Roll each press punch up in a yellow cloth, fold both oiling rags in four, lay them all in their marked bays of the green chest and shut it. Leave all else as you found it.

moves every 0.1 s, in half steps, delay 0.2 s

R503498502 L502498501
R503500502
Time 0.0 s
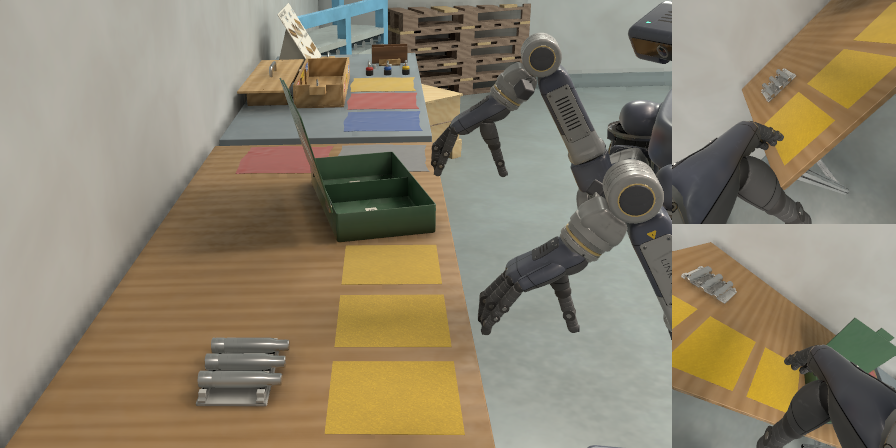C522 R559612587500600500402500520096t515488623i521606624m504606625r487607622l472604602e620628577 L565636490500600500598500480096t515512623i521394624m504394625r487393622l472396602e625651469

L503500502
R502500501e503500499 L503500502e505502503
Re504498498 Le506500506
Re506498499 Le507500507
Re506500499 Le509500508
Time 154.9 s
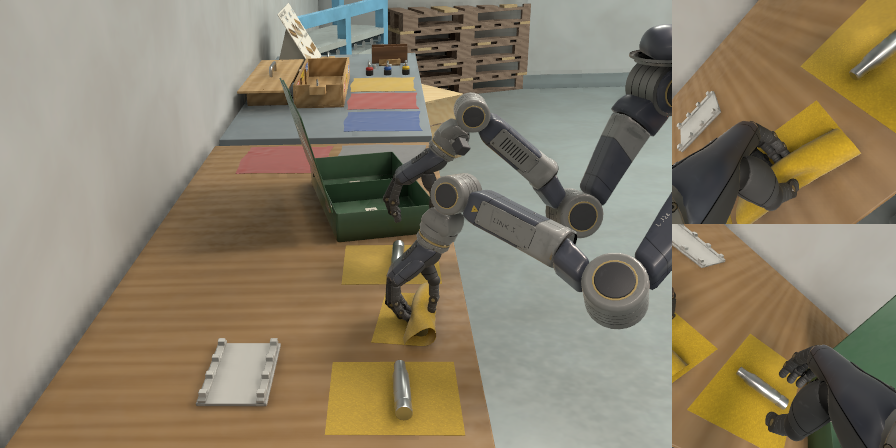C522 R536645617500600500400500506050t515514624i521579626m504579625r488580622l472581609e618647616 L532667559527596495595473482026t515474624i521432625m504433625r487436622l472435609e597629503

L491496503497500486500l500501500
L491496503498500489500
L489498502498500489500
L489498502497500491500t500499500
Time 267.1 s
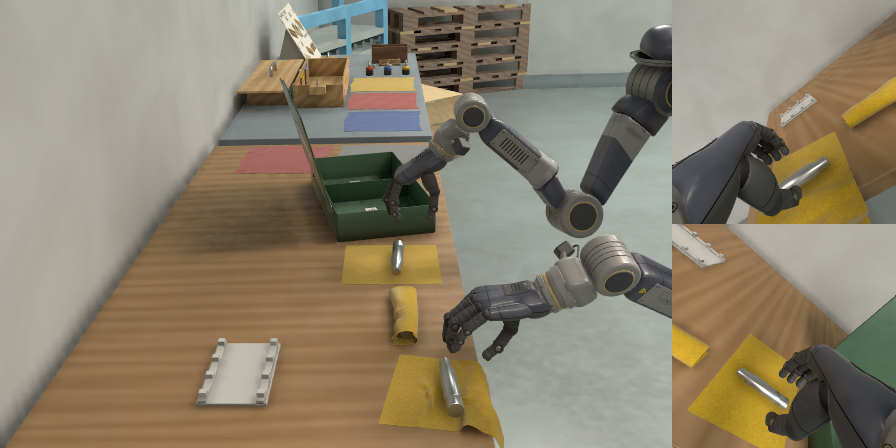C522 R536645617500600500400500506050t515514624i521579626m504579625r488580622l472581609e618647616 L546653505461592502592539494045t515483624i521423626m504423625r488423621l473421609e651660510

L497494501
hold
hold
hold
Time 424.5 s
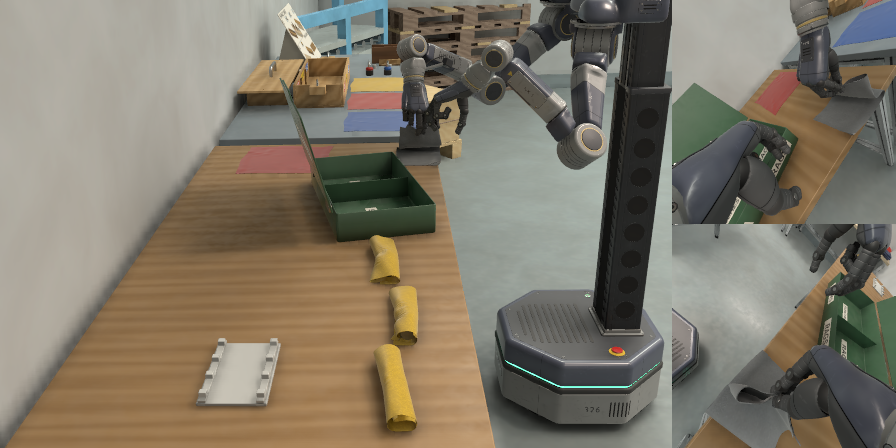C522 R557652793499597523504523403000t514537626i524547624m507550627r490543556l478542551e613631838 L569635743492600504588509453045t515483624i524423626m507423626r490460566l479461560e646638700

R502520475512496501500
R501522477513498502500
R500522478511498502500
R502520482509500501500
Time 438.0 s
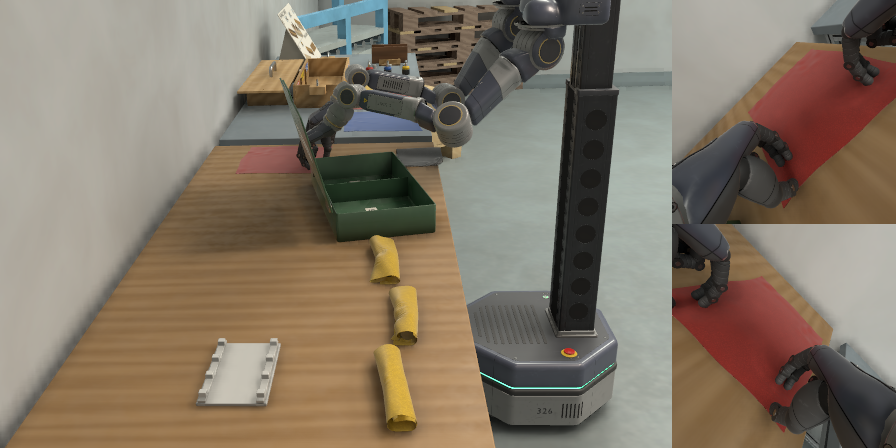C522 R484669825498600500401498487022t515527624i524564625m506565625r490540566l478539559e584641845 L481669778498600500597502475021t515472624i523435625m507437625r490460566l478461559e571629728

Rt500504500i500496500m500496500 Lt501496500i500504500m500505500
Rt500504500i500496500m500496500 Lt501494500m500505500
Rt500504500i500496500m500496500 Lt501494500i500504501m500505500
Rt500505500i500495500m500496500 L502508501t500494500i500504501m500506500
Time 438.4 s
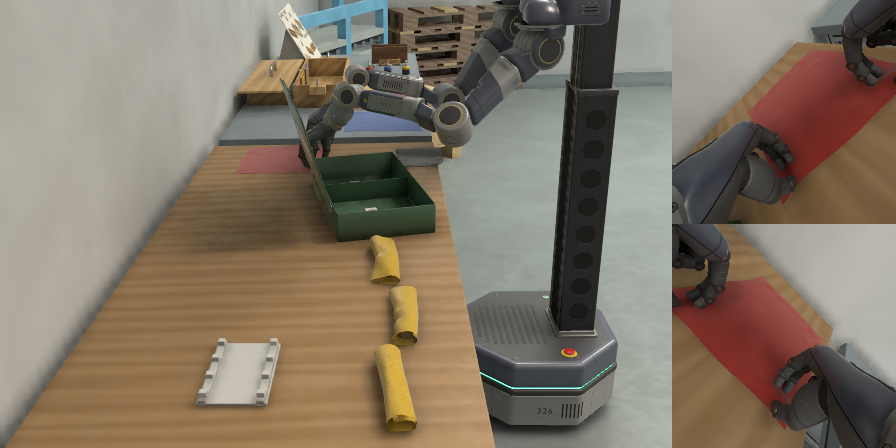C522 R484669825498600500401498487014t515531624i524559625m506559625r490540566l478539559e584641845 L481669778498600500597502475011t514467625i523440625m507443625r490460566l478461559e571629728

Rt500505500i500495500m500495500 Lt500493500i500505500m500506500
Rt500505500i500495500m500495500 Lt500493499i500507499m500506499
Rt500505500i500495500m500495500 Lt501492499i500507499
Rt500506500i500494499m500495500 Lt501493499i500506499
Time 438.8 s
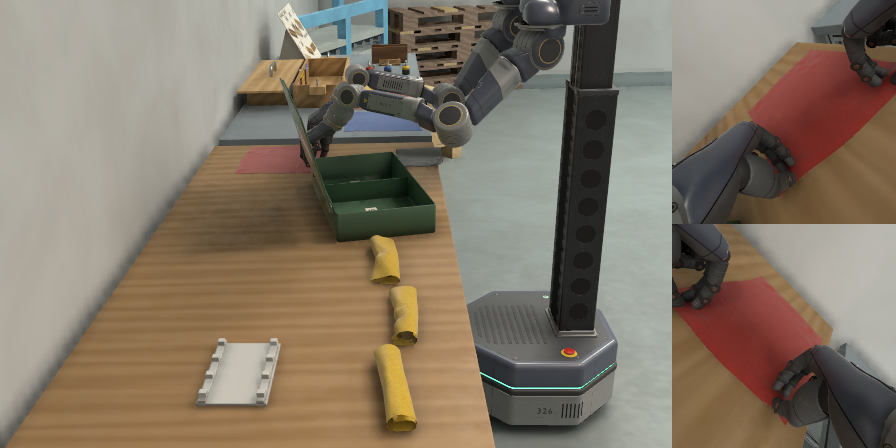C522 R484669825498600500401498487003t515535625i524554626m506554625r490540566l478539559e584641845 L481669778498600500597502475000t514461625i524446626m507451626r490460566l478461559e571629728

Rt500502499i499494498m500494499 Lt501493499i500505499
Rt501508498i499496499m500496498 Lt501494498i499502499m499503499
R504508501499500497500t502519494i497492497m499492495r500500498l501500499 L504508501499500497500t502483493i498506497m498509496r500500498l501500498
R506508502501500496500t503530488i495486494m498487492r500500497l501500497 Lt503471487i496511495m498514492r500500497
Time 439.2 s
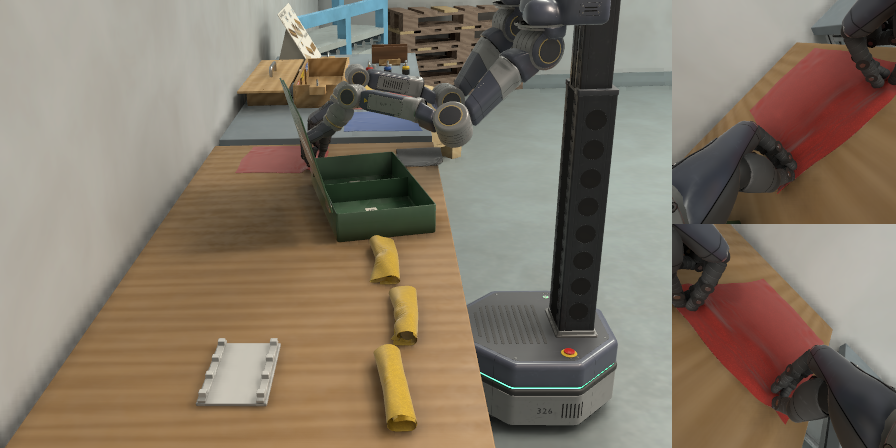C522 R484669825497600500401497487001t515535625i524550625m507551627r490540566l478539559e584641845 L480669778497600500597503475000t515459626i524451625m507451626r490460566l478461559e571629728

R506508502502500494500t505538481i494482491m497482489 L507506500499500494500t505464482i495514493m498517490r500500497l501500497
R509504501501500491500t504534482i496486493r500500497l501500497 L512506501498500492500r500500497
R512504501501500491500r500500497 L513504502498500492500r500500497l501500498
R513504502500500493500l500500498 L518504502498500492500m498515490r500500497l500500498
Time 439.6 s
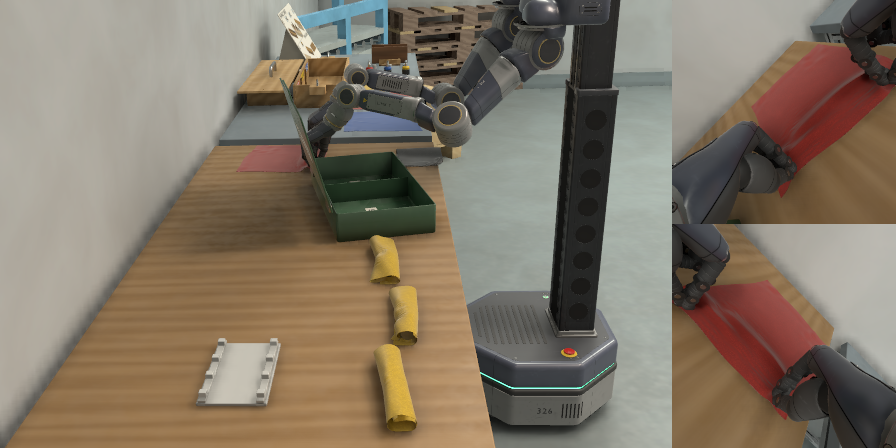C522 R485669825502600500401502487000t516540625i522545624m507551626r490540563l479539556e583640845 L482669778501600500597499475000t515454624i525453625m506454625r490460562l479461556e571629728

R515504503502500494500r500500497l500500498 L521504502497500493500r500500497l500500498
R517504504501500496500l500500498 L521504502l500500498
R515504503r500501497l500501498 L519504501r500499497l500499498
R515504503499500497500l500501498 L516504501499500497500l500499498
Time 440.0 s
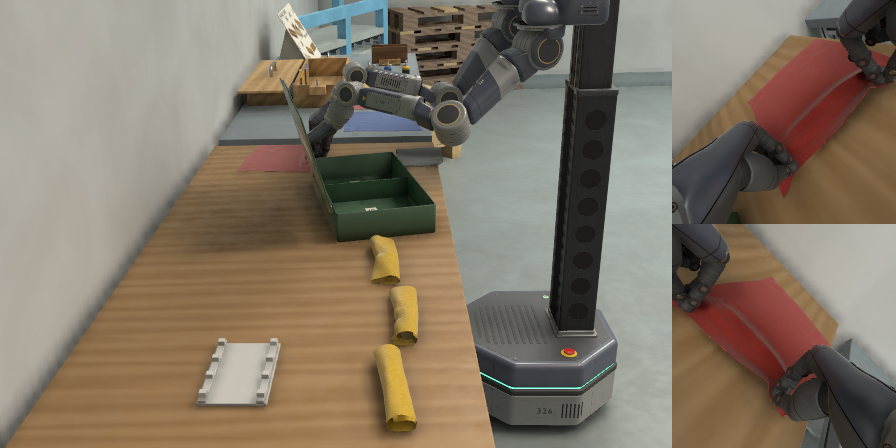C522 R487669826505600501401505487000t516540624i523546624m507551625r490540560l479540554e583641845 L484670779505600498597495475000t516453624i525453625m506454625r490460559l479461554e571629728

R512504503r500501498 L515504503
R511504502r500501498l500501499 L513504502r499499499l500499499
R508504503501500498500l500501499
Rr500501499 L506504499r500499499l500499499
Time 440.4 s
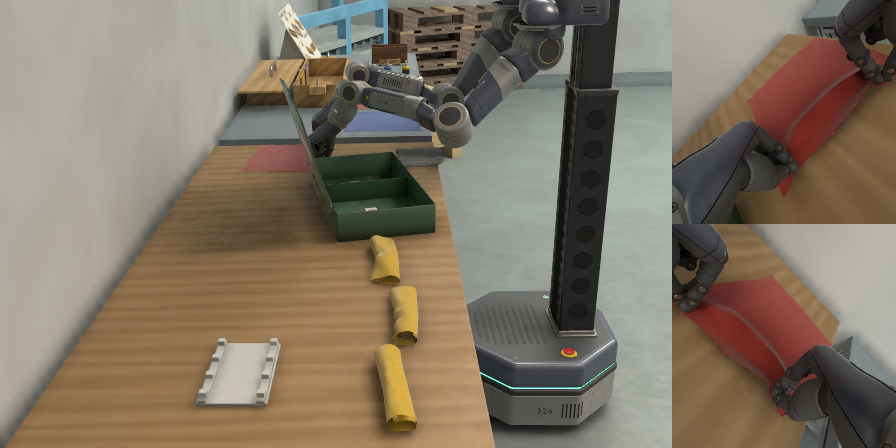C522 R489669826506600501401506487000t516540624i523546624m507551625r490541557l478541552e584642845 L487670779506600498597494475000t516453624i525453625m506454625r490459557l479460552e572630727

Rr500502499 Lr500498499
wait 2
R503502502 L503502499
R503498502 L503498499
R503494502 L503494499
R503488499 L503488499
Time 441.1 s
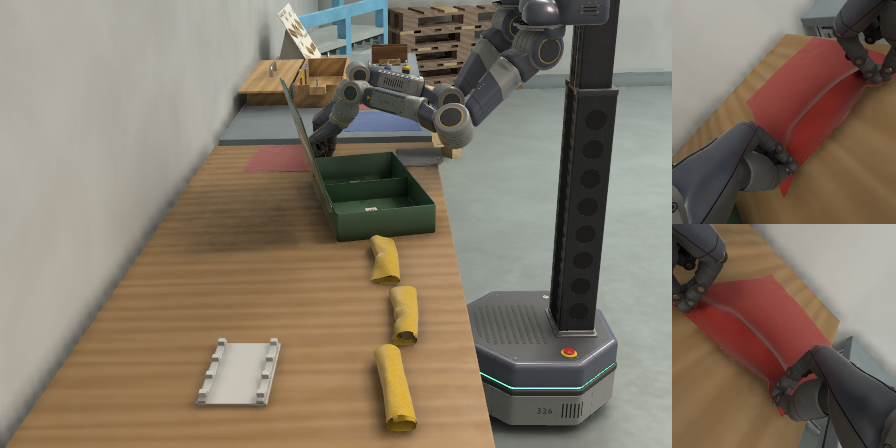C522 R489669826507600501401507487000t516540624i523546624m507551625r490543556l478542551e584642845 L488669779506600498597493475000t516452624i525453625m506454625r490457556l478458551e572630727

R503484499m497483490 L503484499
R503484499 L503484502
R502488501 L503486502
R502490501 L502490501t499504501i498497501m500496500r500500501l500500501
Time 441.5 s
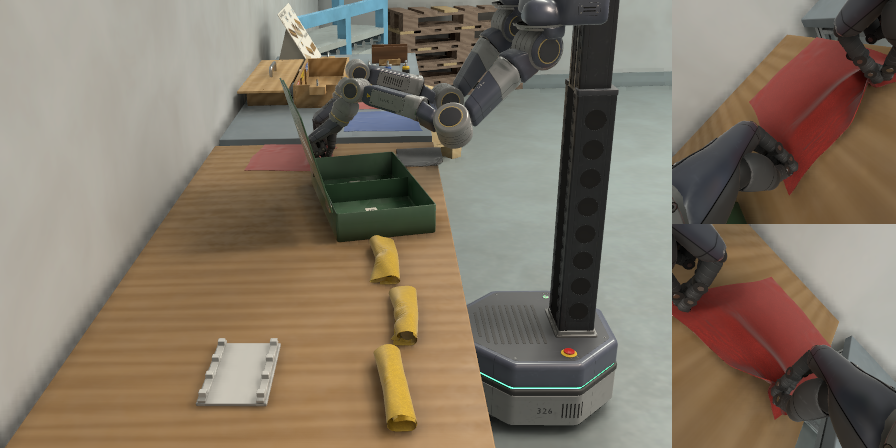C522 R489667826507600501401507487000t516540624i523546624m507551626r490543556l478542551e583641845 L488667779506600498597493475000t516452624i525453625m506454625r490457556l478458551e572629727

R503492502 L502492501r500502504l501501504
R502492501 L502494501r500502506l501502505
R502496501 Lt500492497i498505498m500502499r500502506l501502505
L503498499t501487494i497508496m500505497r500500502l500500502
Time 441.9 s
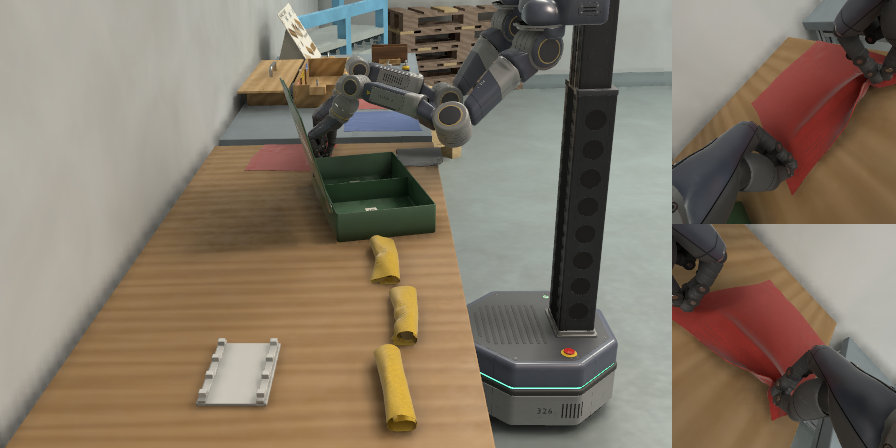C522 R489665826507600501401507487000t516541624i523546624m507551626r490543556l478542551e583640845 L488665779506600498597493475000t516455624i524449626m506451625r490458559l479459553e571629727

L503498499t501486494i497509496m500506497r500500499l500499499
Lt501484493i497510496m499507496
Lt502481491i496512495m499508495r500499498l500500498
Lt502483492i497511495m499507495
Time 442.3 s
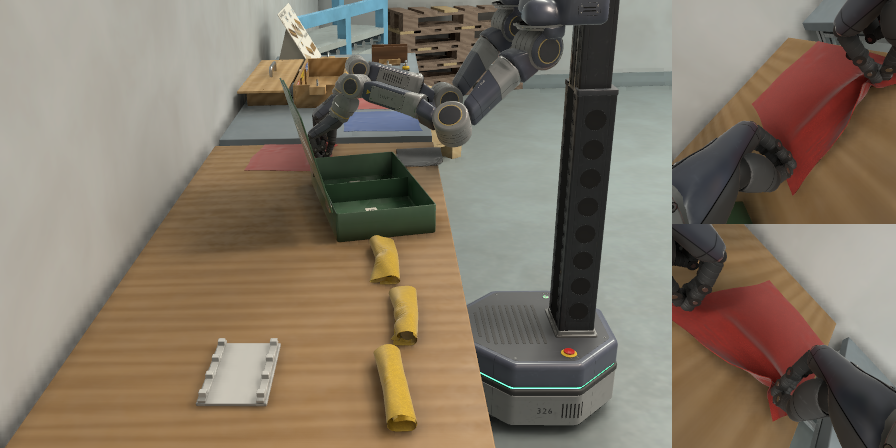C522 R489665826507600501401507487000t516541624i523546624m507551626r490543556l478542551e583640845 L488665779506600498597493475000t516452623i524448626m506452624r490459561l478460555e571629726

L500500500t501494496i499503498m500499498r499500500l501500500
L497500501t500515501i501487501m500489500r500502503l500500502
L496500502501500503500t499528502i501477501m501479501r500502504
L494500501t499527503i499481500m500481502
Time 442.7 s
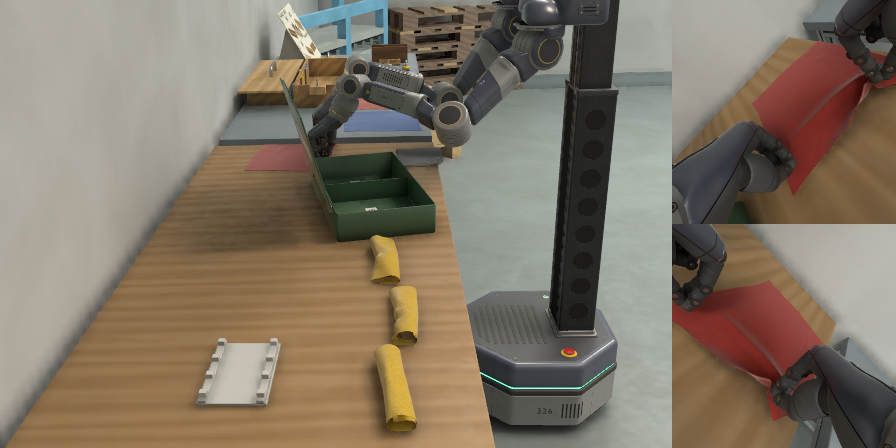C522 R489665826507600501401507487000t516541624i523546624m507551626r490543556l478542551e583640845 L487665779507600498597493475000t516452622i525445626m506449623r490459561l479460555e571629727

L493502500502500504500t499518501i499488499m500484501r500500502l500500502
L490504501501500506500r500500502
L491504499501500506500
L490504501m500498500l501500501
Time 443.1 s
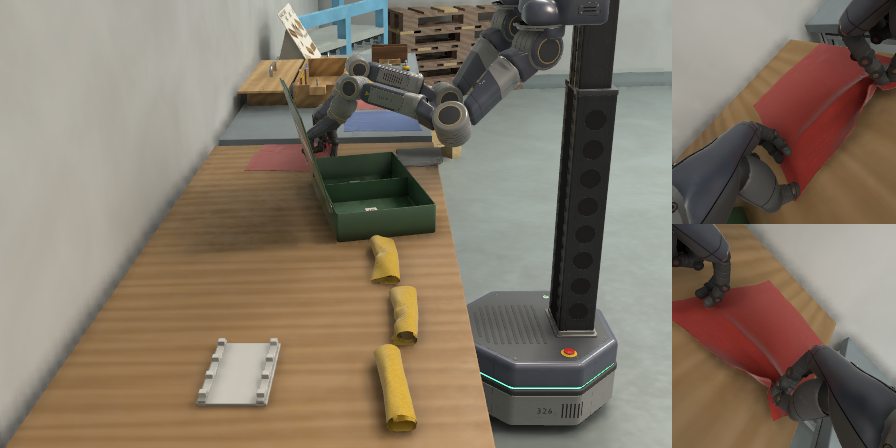C522 R489665826507600501401507487000t516541624i523546624m507551626r490543556l478542551e583640845 L485666779504600499597496475040t515480625i524425626m506426625r490460565l478460558e571629727

L491504499501500503500
L494504501501500506500
L499504502l500501501
L502504501
